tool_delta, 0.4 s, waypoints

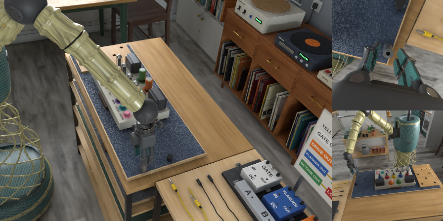R 0 1000 847, 1 100 0, 43 -1 -90, 45. Base. Camera 1096, 6 67 74, 100 -8 0

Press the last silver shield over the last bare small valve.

R500499531 B500500500
